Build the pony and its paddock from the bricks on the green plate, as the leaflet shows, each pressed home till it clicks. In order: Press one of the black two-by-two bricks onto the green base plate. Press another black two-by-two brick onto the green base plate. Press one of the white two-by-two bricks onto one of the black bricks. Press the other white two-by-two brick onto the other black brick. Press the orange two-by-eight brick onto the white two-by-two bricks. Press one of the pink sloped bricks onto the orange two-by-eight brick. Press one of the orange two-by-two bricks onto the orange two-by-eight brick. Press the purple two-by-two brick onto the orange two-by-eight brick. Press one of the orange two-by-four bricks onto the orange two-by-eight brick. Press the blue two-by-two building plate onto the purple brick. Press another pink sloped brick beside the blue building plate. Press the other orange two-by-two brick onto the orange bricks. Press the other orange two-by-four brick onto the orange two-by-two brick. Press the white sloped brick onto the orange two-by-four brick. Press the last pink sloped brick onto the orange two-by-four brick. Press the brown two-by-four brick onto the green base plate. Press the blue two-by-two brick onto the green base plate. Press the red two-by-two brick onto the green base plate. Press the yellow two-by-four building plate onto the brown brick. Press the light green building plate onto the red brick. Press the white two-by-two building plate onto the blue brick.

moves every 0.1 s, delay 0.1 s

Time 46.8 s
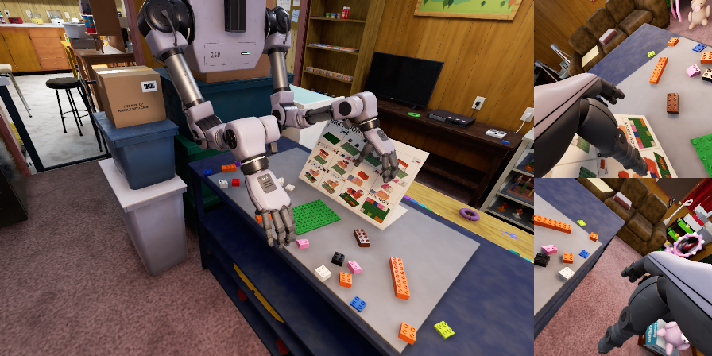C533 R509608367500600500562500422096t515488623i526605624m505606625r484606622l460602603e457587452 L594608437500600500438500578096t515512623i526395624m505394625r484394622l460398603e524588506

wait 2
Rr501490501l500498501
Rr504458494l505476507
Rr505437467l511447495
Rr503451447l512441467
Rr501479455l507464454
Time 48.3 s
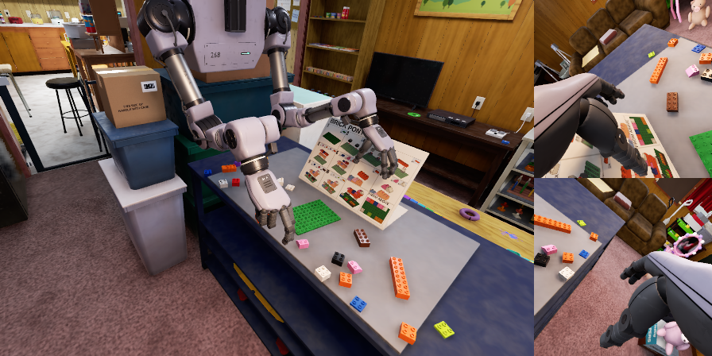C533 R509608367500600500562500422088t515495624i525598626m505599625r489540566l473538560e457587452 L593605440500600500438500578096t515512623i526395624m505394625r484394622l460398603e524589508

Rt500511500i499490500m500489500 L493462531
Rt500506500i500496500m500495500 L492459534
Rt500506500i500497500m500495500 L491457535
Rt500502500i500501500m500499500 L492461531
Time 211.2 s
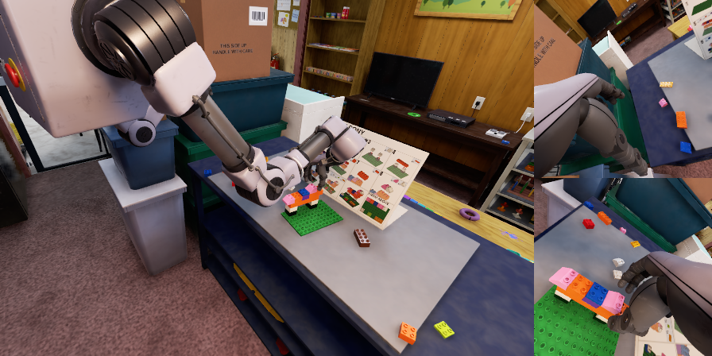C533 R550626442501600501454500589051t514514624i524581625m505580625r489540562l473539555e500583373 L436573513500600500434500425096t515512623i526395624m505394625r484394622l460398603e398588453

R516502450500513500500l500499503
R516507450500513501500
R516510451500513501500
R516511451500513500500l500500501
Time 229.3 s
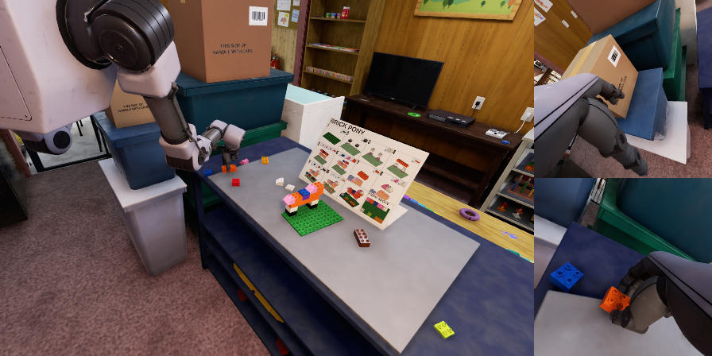C533 R463653511500600500472500596025t515525624i522565625m505565625r489540562l473538556e448587414 L344573503500600500480500402096t515512623i526395624m505394625r484394622l460398603e341588432

R504487497
R513482491500499500500m500482492r500501497l500501498
R523481484
R535483476500498500500
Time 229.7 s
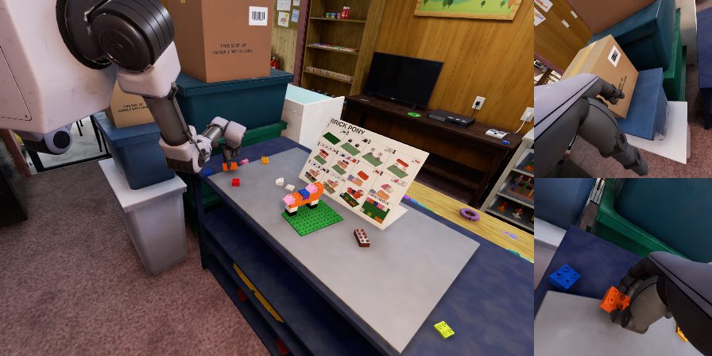C533 R466648509500600500471500596025t515525624i522565625m505565625r488541559l473538554e449588411 L344573503500600500480500402096t515512623i526395624m505394625r484394622l460398603e341588432

R541486471499497500500r500501499l500501498
R544487468499496500500
R544487469500496500500
R545488468500497500500
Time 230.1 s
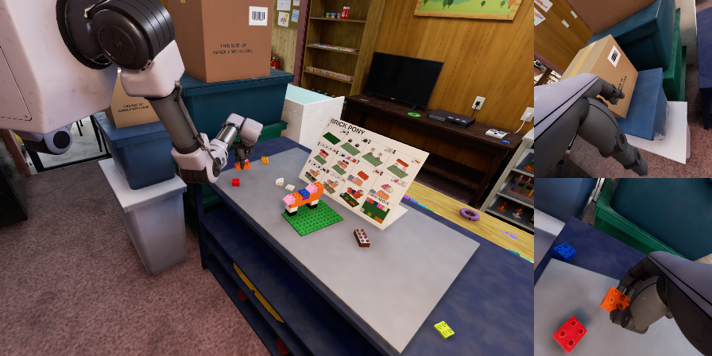C533 R482641498500600500467500595025t515525624i522565625m505565625r488542557l472539551e462590401 L344573503500600500480500402096t515512623i526395624m505394625r484394622l460398603e341588432

R545487468500497501500
R544487469500497501500
R545487469500497500500
R544488469499497500500
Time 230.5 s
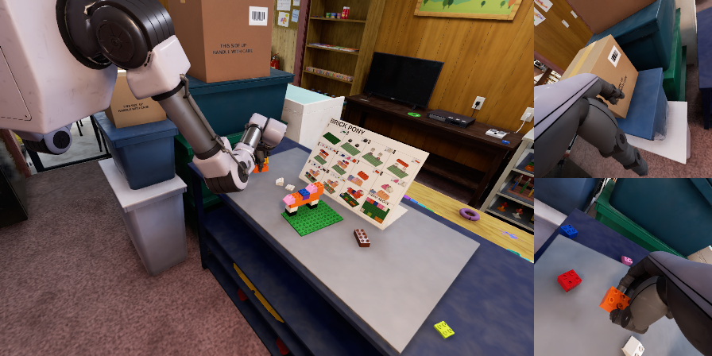C533 R501636485500600500463500593025t515525624i522565625m505565625r488542557l472540551e481587389 L344573503500600500480500402096t515512623i526395624m505394625r484394622l460398603e341588432

R544487468499497500500
R545487468500496500500
R545487468500496500500
R544487469500497500500
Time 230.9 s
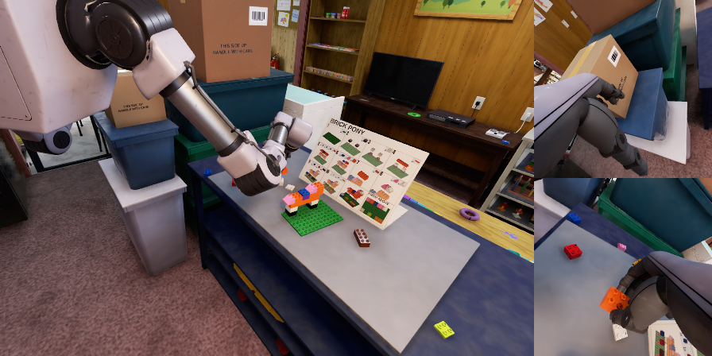C533 R520631472500600500458500591025t515525624i522565625m505565625r488542557l472540551e500577377 L344573503500600500480500402096t515512623i526395624m505394625r484394622l460398603e341588432

R544487469500497500500
R545487468500497501500
R543488470500497501500
R537490473
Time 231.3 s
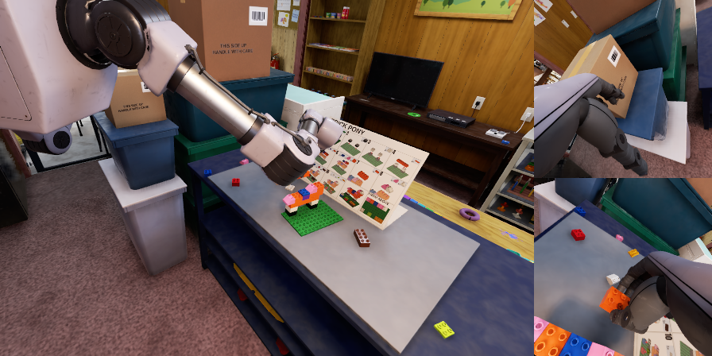C533 R539625459500600500454500589025t515525624i522565625m505565625r488542557l472540551e514562369 L344573503500600500480500402096t515512623i526395624m505394625r484394622l460398603e341588432

R529494479500498500500
R519501486
R510506493
R502507497499500500500
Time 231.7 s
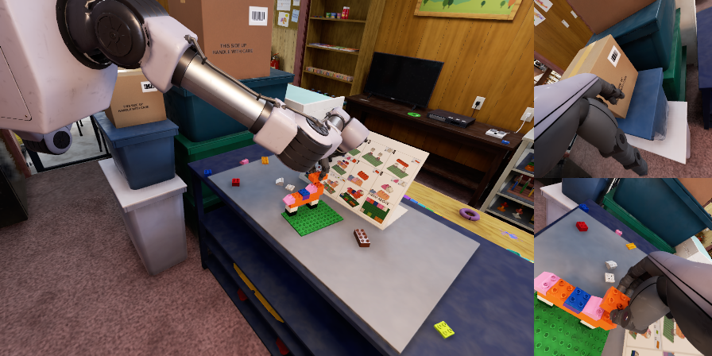C533 R553622450500600500451500587025t515525624i522565625m505565625r488542557l472540551e520554368 L345573503500600500480500402096t515512623i526395624m505394625r484394622l460398603e341588432

hold
R500500501
hold
hold
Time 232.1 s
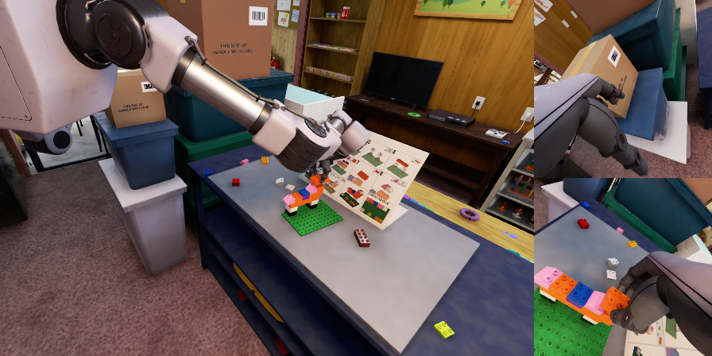C533 R553624450500600500451500587025t515525624i522565625m505565625r488542557l472540551e519555369 L344573503500600500480500402096t515512623i526395624m505394625r484394622l460398603e341588432

R500503500499499500500
R500506500499498500500
R500506500
R500504500
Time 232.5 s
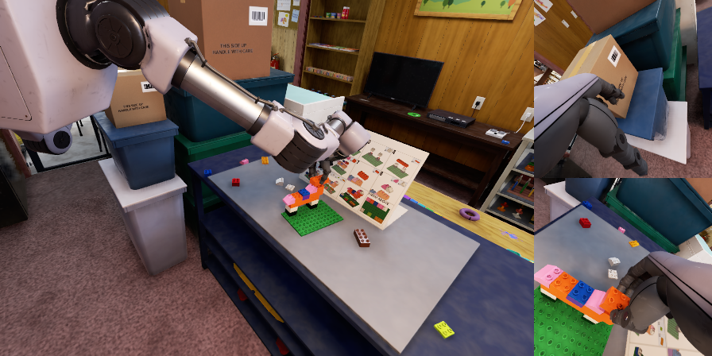C533 R553626450500600499450501587025t515525624i522565625m505565625r488542557l472540551e518557370 L344573503500600500480500402096t515512623i526395624m505394625r484394622l460398603e341588432

R501502500
R500502501
R499501500
R498501499
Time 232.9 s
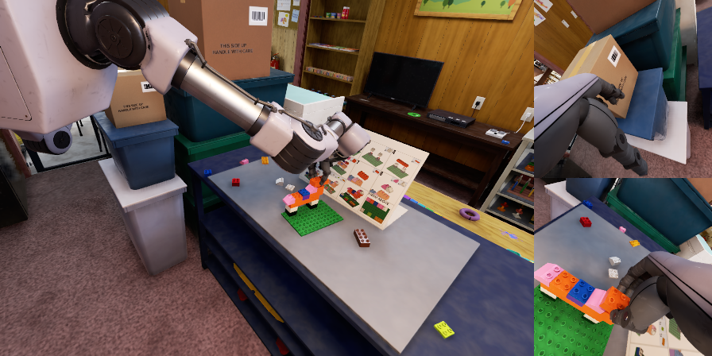C533 R553626450500600499450501586025t515525624i522565625m505565625r488542557l472540551e518558371 L344573503500600500480500402096t515512623i526395624m505394625r484394622l460398603e341588432

R499501498
R501501498
R502501499
R501501501
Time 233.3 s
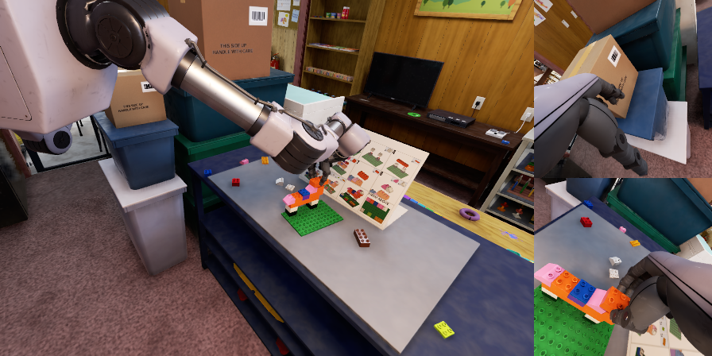C533 R553627449500600499450501586025t515525624i522565625m505565625r488542557l472540551e518557371 L344573503500600500480500402096t515512623i526395624m505394625r484394622l460398603e341588432

hold
R498501501
R498503499
R499505498
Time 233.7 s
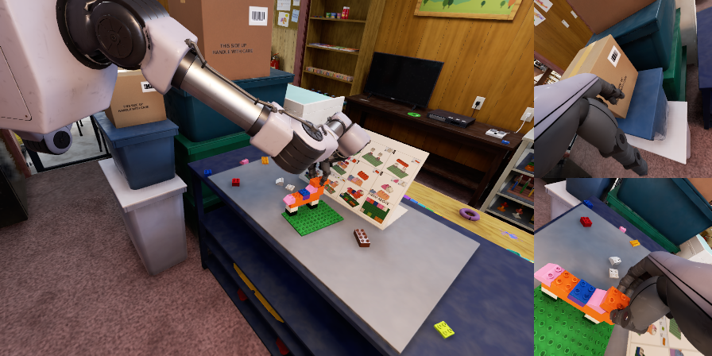C533 R553627449500600499450501587025t515525624i522565625m505565625r488542557l472540551e518558371 L345573503500600500480500402096t515512623i526395624m505394625r484394622l460398603e341588432

R499507498
R499509498
R498510498
R498510498
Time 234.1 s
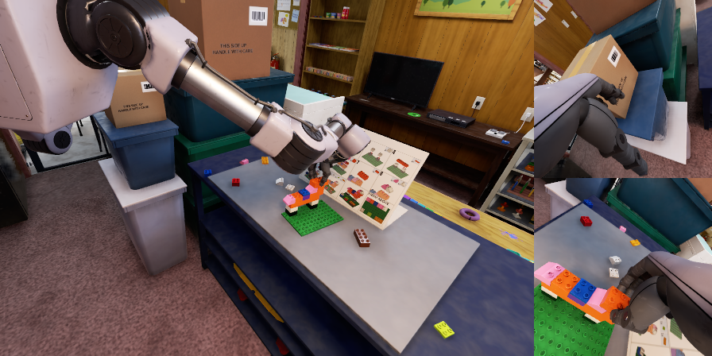C533 R553628449500600499450501586025t515525624i522565625m505565625r488542557l472540551e517558371 L345573503500600500480500402096t515512623i526395624m505394625r484394622l460398603e341588432

hold
hold
R499505499t502527492i499487496m500487495r500501499l500501500
R500501500500500500500t501509498i500495499m500495499r500501500
R500501501t500499500i500501500m500500501r500499500l500499500
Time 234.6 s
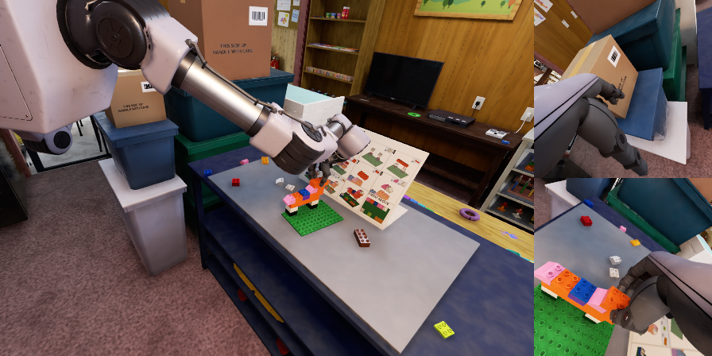C533 R553628449500600499450501586025t515525624i522565625m505565625r488542556l472540551e517558371 L345573503500600500480500402096t515512623i526395624m505394625r484394622l460398603e341589432

R500501500m500501500r500499501l500499500
R500500500i500501500
R500499500t500500499i500501500m500501499
R500494501t500498500i500503500m500503500
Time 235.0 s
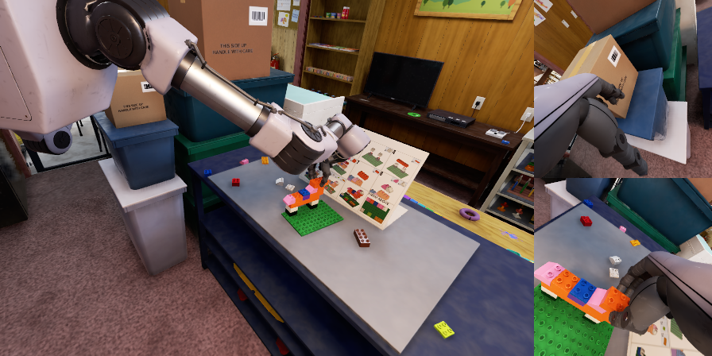C533 R553627449500600499450501586030t516522624i522567625m505567625r488542557l472539551e517558371 L344573503500600500480500402096t515512623i526395624m505394625r484394622l460398603e341589432

R499487502t500495500i501507500m500508500r500499502l500499502
R496479506500502499500t500492500i501510500m500510500r500499505l500499504
R491476513500506500500t500491500i501511500m500511500r500499505l500498505
R482488524500511500500t500493500i501509500m500509500r500499506l500499505
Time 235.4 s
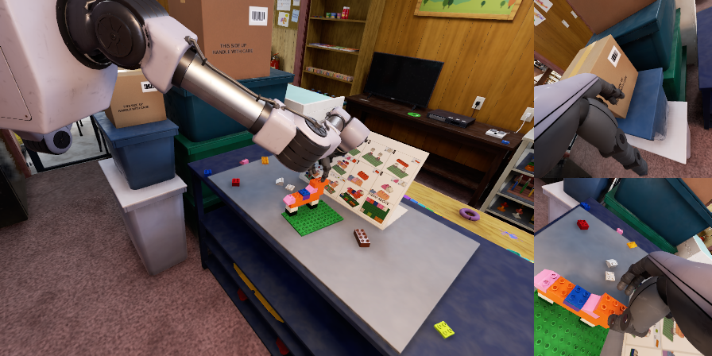C533 R552621451501600499452501588045t515516624i523576625m505576625r489541560l473538554e519555369 L344573503500600500480500402096t515512623i526395624m505394625r484394622l460398603e341588432

R475505533501515500500m500506500l500500504
R471520537501517500500r500500503l500500503
R474526536501516500500i500501500
R474531536501516500500
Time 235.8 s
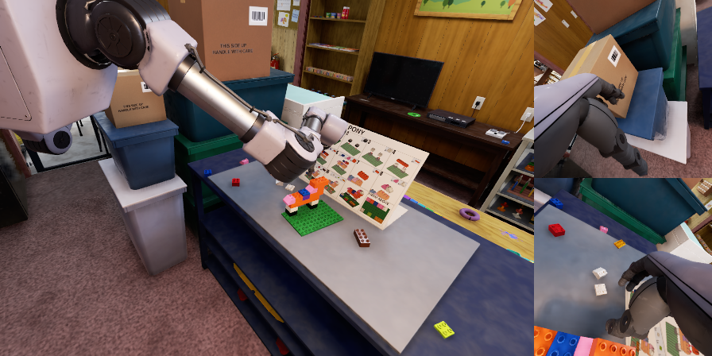C533 R542624465500600499472501596057t515510624i524583625m505583625r489540565l473537559e514563371 L344573503500600500480500402096t515512623i526395624m505394625r484394622l460398603e341588432

R475532534500515500500t500500501
R475532533500515499500
R475532533500515499500
R478528528500513499500
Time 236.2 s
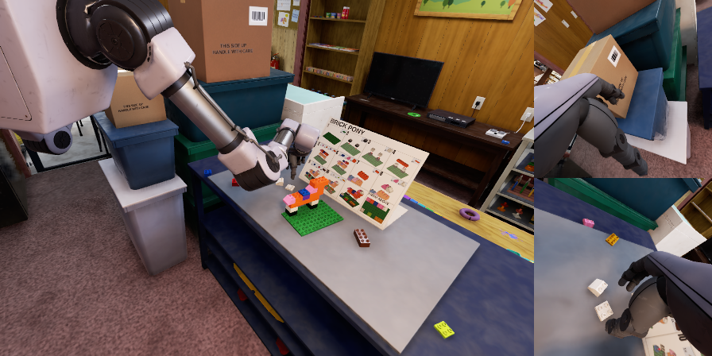C533 R531637479500600500494500600058t515510625i524583625m505583625r489540566l473537559e497579383 L344573503500600500480500402096t515512623i526395624m505394625r484394622l460398603e341588432

R483523522500510499500
R489516515500507499500
R493511510500505499500
R497505505
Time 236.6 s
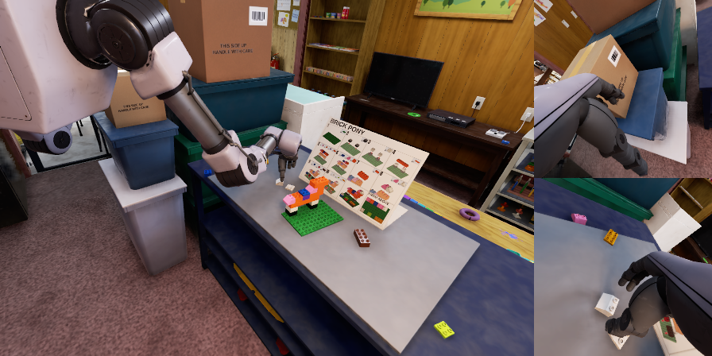C533 R524646487500600500508500600058t515510625i524583625m505583625r489540566l473537559e485585393 L344573503500600500480500402096t515512623i526395624m505394625r484394622l460398603e341588432

R499502502
hold
hold
R500505499501500501500t500501500i500498500m500498500
R499510499501501501500t500504500i500495500m500495500
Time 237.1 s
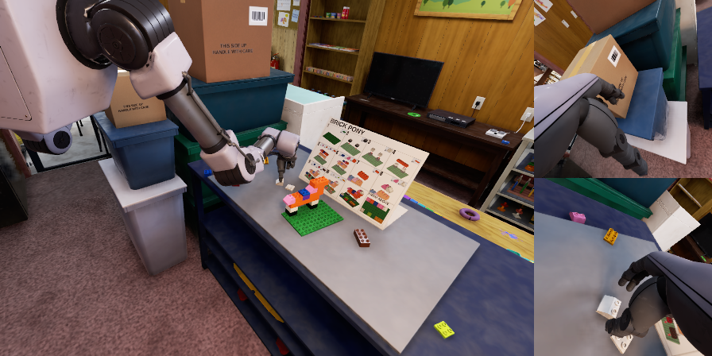C533 R524647488501600500509500600058t515510625i524583625m505583625r489540566l473537559e483585395 L344573503500600500480500402096t515512623i526395624m505394625r484394622l460398603e341588432

R499514499
R499515500t500504500i500495500m500495500
R500512500t500504500i500495500m500495500
R500508500t500504500i500495500m500495500
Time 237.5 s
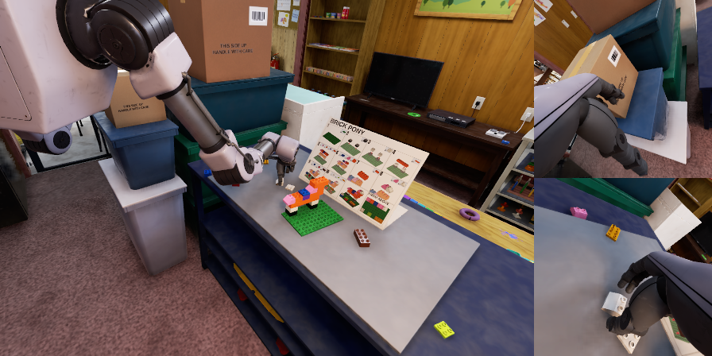C533 R524652488500600500510500600049t515514625i523578625m505578625r489540566l473537559e482585396 L344573503500600500480500402096t515512623i526395624m505394625r484394622l460398603e341588432

R500505500t500504500i500495500m500495500
Rt500505500i500495500m500495500
R500500500t500505500i500495500m500495500
Rt500505500i500495500m500495500
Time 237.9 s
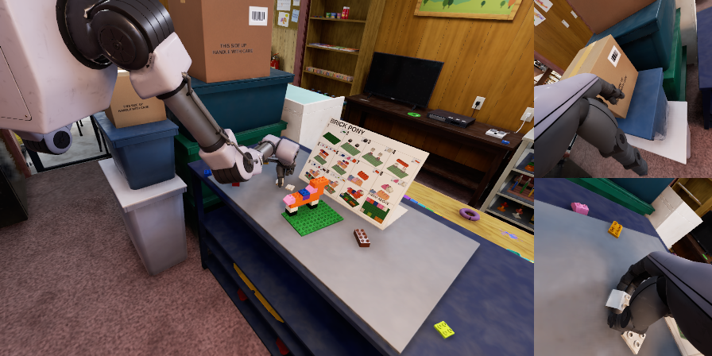C533 R524654488500600500510500600037t515519625i523571625m505571625r489540566l473537559e482585397 L344573503500600500480500402096t515512623i526395624m505394625r484394622l460398603e341588432

Rt500505500i500495500m500495500
Rt500506500i500495500m500495500
Rt500507498i500497499m500497499
Rt501521494i499491497m500492496r500500498l500501498
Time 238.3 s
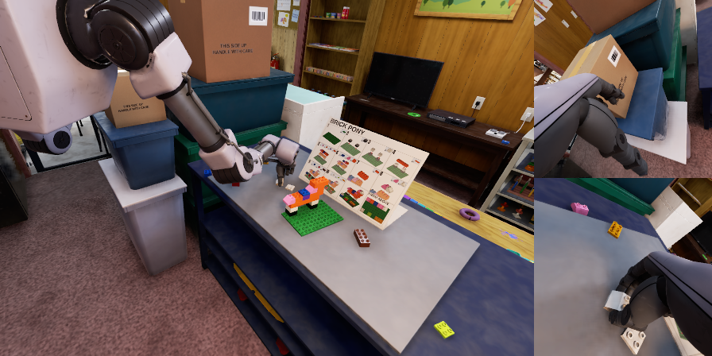C533 R524654488500600501510499600028t515523625i522566626m505566626r489540566l473537559e482585397 L344573503500600500480500402096t515512623i526395624m505394625r484394622l460398603e341588432

Rt503533487i499485494m500486493r500500497l500500497
Rt504536486i499482494m500483493r500500497
Rt504536486i498481494m500482493r500500497l500500498
Rt504535486r500500497l500500498
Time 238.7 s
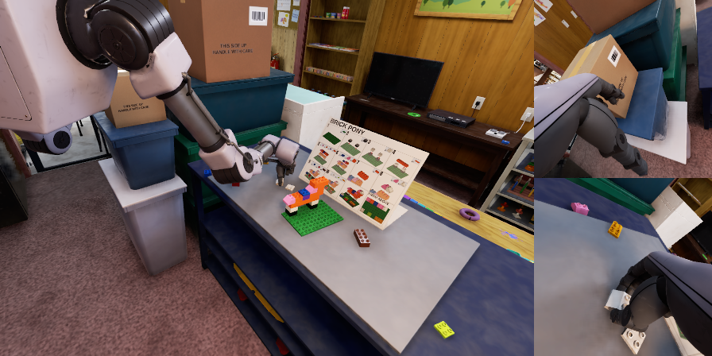C533 R524654488500600500510500600025t515526624i522566625m505566625r489540563l473537556e482585397 L344573503500600500480500402096t515512623i526395624m505394625r484394622l460398603e341588432

R500499500m500482492r500500497l500500498
R501495499500502500500r500501497l500500498
R502490498500504500500
R504488496500508500500r500501497l500501498
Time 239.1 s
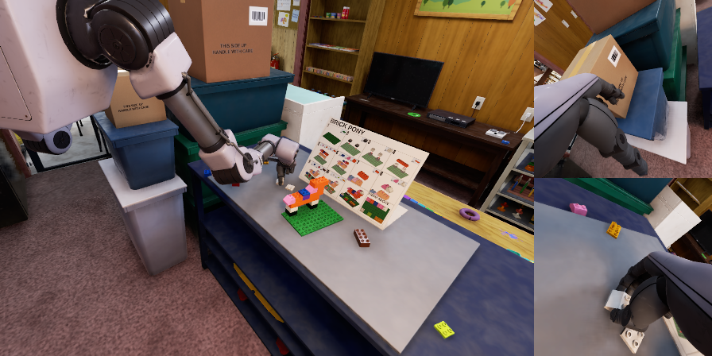C533 R524653488500600501512499599025t515526624i522566625m505566625r488541559l473538554e482585397 L344573503500600500480500402096t515512623i526395624m505394625r484394622l460398603e341588432

R506489494500512500500
R507489492500516500500
R508489491500518500500r500501499l500501499
R509489491500519500500
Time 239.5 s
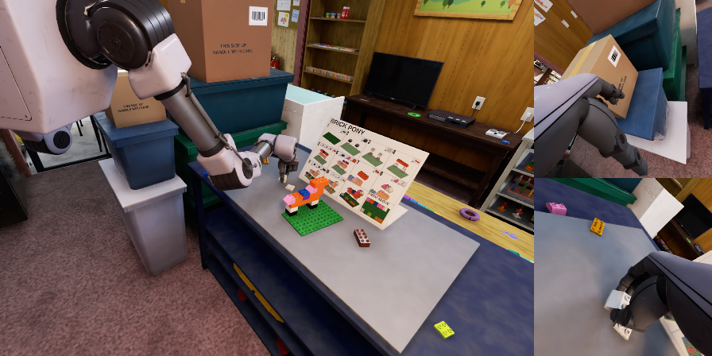C533 R526648485500600501530499595025t515526624i522566625m505566625r488542556l473539552e482587392 L344573503500600500480500402096t515512623i526395624m505394625r484394622l460398603e341588432

R509490490500519500500
R509490490500519500500
R509490490499520500500
R509489491499520500500
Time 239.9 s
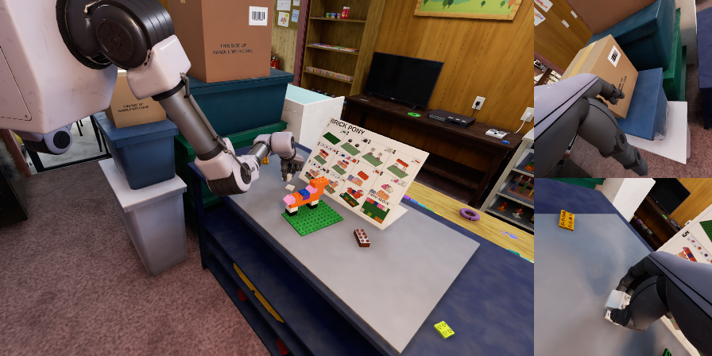C533 R531643481500600501556500583025t515526624i522566625m505566625r488543556l472539552e481588388 L344573503500600500480500402096t515512623i526395624m505394625r484394622l460398603e341588432

R508489491500519500500
R508490490500519500500
R509490490500519500500
R509489491500520500500
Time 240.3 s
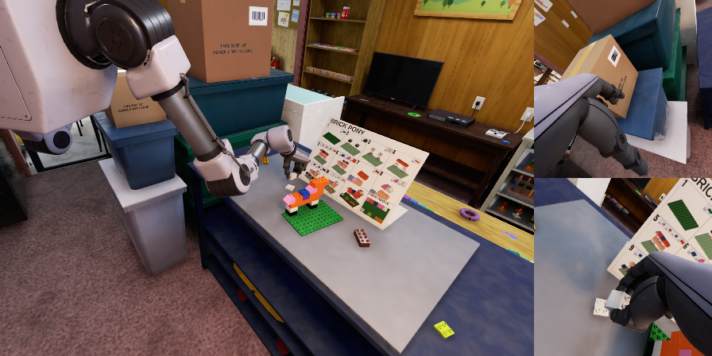C533 R534639477500600500577500564025t515526624i522566625m505566625r488543556l472539552e480588387 L344573503500600500480500402096t515512623i526395624m505394625r484394622l460398603e341588432

R509489490499520500500
R509490490499520500500t506535486l500501499
R509490490500520499500
R509489490500520499500
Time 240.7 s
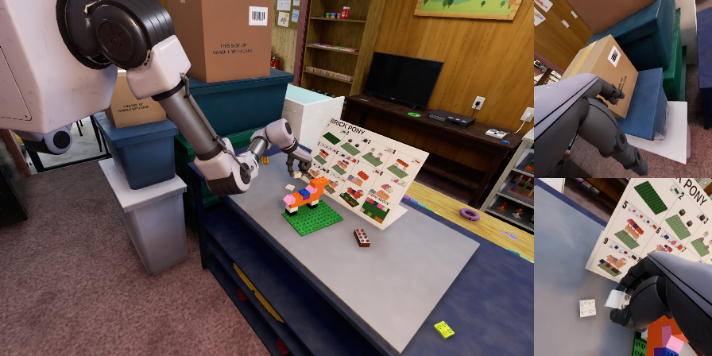C533 R538634473500600501592500539025t516526624i522566625m505566625r488543556l472540551e480588388 L344573503500600500480500402096t515512623i526395624m505394625r484394622l460398603e341588432

R509489491499519500500
R510489491499519500500
R509490491500519500500
R509489490500519500500
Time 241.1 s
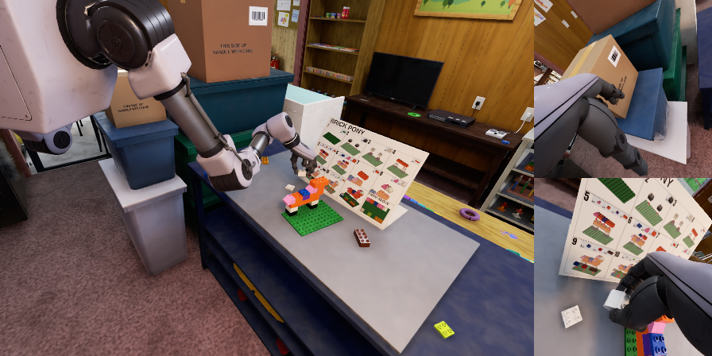C533 R542630469500600500599500511025t516526624i522566625m505566625r488543556l472540551e481587391 L344573503500600500480500402096t515512623i526395624m505394625r484394622l460398603e341588432

R509489490499520500500
R509489491499519500500
R509489490500519500500
R509489490500520500500t503535485
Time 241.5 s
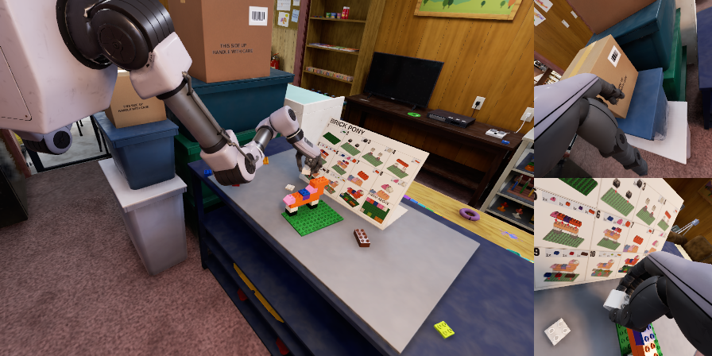C533 R546625465500600500599500483025t516526624i522566625m505566625r488543556l472540551e483585395 L344573503500600500480500402096t515512623i526395624m505394625r484394622l460398603e341588432

R509490490499520500500
R509489491499520500500
R509490490500519500500
R509490490500519500500
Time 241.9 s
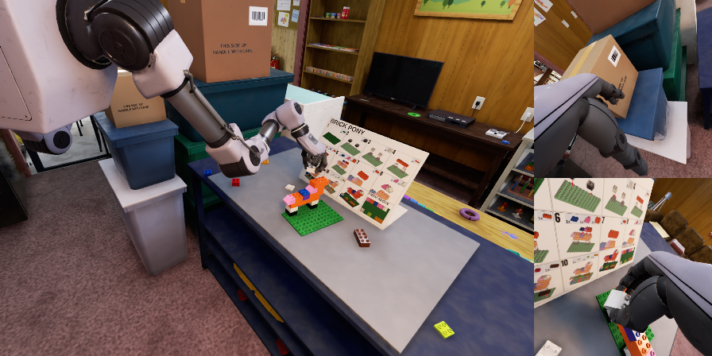C533 R550620460500600500589500455025t516526624i522566625m505566625r488543556l472540551e486582400 L344573503500600500480500402096t515512623i526395624m505394625r484394622l460398603e341588432

R509491490500519500500
R509491491500519500500
R509493490499520501500
R509495490499520501500
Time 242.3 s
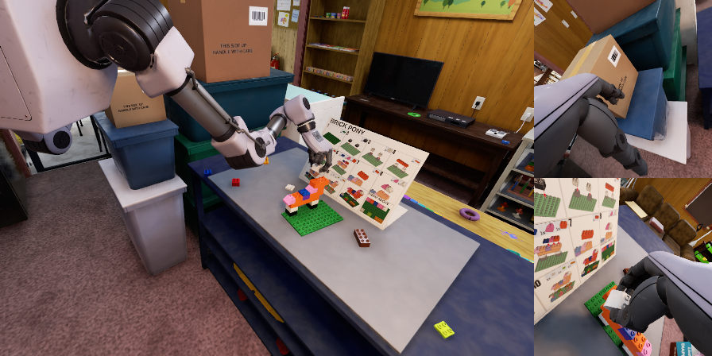C533 R554617456500600501573500432025t516526624i522566625m505566625r488543556l472540551e490578404 L344573503500600500480500402096t515512623i526395624m505394625r484394622l460398603e341588432

R509497491500519500500
R508502491500516500500
R506507493500513500500
R503511496500508500500
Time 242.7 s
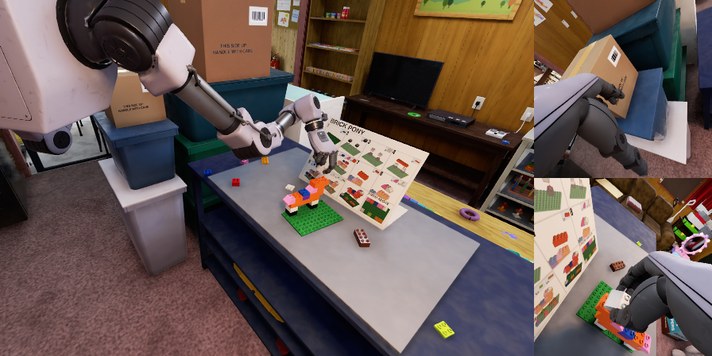C533 R557617453500600500553500415025t516526624i522566625m505566625r488543556l472540551e493573409 L344573503500600500480500402096t515512623i526395624m505394625r484394622l460398603e341588432

R502512499500504500500
R500509499
R500503500
hold
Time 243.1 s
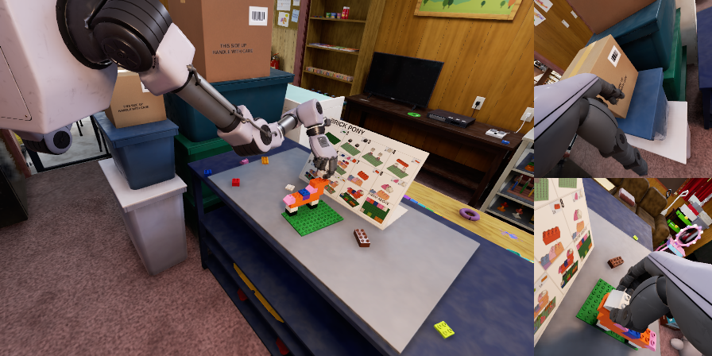C533 R558620452500600500548501412025t516526624i522566625m505566625r488543556l472540551e493572411 L344573503500600500480500402096t515512623i526395624m505394625r484394622l460398603e341588432

hold
R500503499499498499500
R501506498499497499500t503535486i498481493
R500506498
R500504499
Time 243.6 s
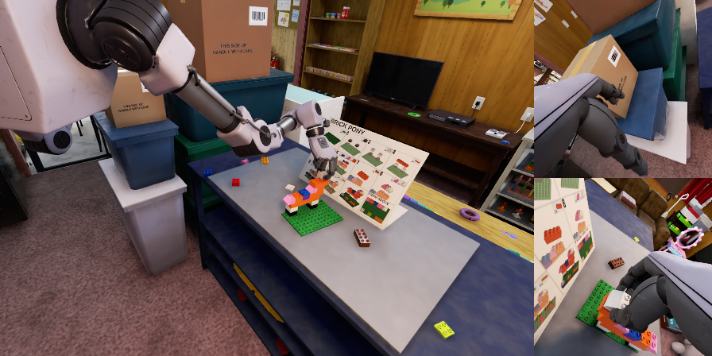C533 R558622451501600500550499413025t516526624i522566625m505566625r488543556l472540551e493572411 L344573503500600500480500402096t515512623i526395624m505394625r484394622l460398603e341588432

R500502501
hold
R499501501
R498501499
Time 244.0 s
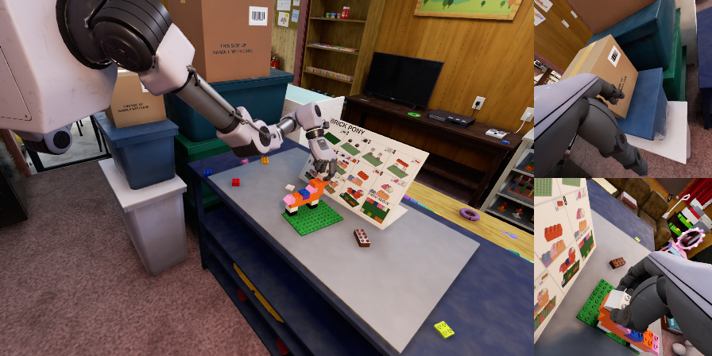C533 R558623451501600500550499414025t515526624i522566625m505566625r488543556l472540551e492573411 L344573503500600500480500402096t515512623i526395624m505394625r484394622l460398603e341588432

R499501498
R501501497
R502501499
R501501501
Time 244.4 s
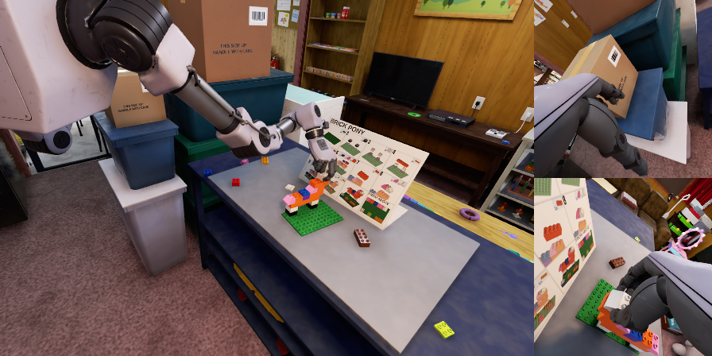C533 R558623451501600500551499414025t515526624i522566625m505566625r488543556l472540551e492573410 L344573503500600500480500402096t515512623i526395624m505394625r484394622l460398603e341588432

hold
R498501501
R498502500
R499504499
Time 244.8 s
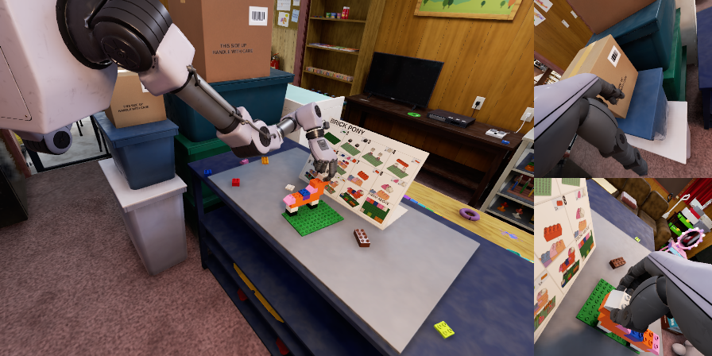C533 R558623451501600500550499414025t515526624i522566625m505566625r488543556l472540551e492573410 L344573503500600500480500402096t515512623i526395624m505394625r484394622l460398603e341588432

R499505499
R499506499
hold
hold
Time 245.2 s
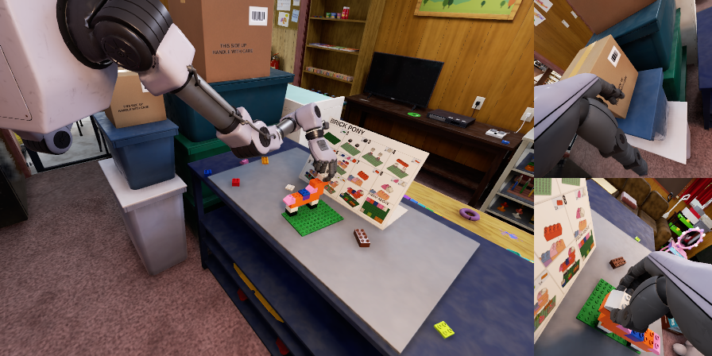C533 R558623451501600500550499414025t515525624i522566625m505566625r488543556l472540551e492573410 L345573503500600500480500402096t515512623i526395624m505394625r484394622l460398603e341588432

R499506499
hold
R499506500500500501500
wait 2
R498506499
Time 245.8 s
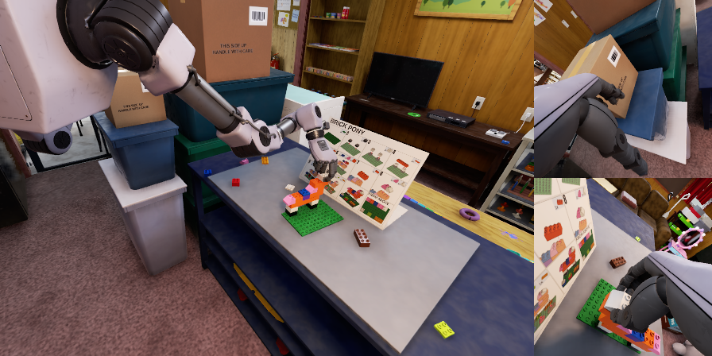C533 R559623451501600500550500414025t515525624i522566625m505566625r488543556l472540551e492573411 L345573503500600500480500402096t515512623i526395624m505394625r484394622l460398603e341588432

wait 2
R498508499
hold
R498507499
hold
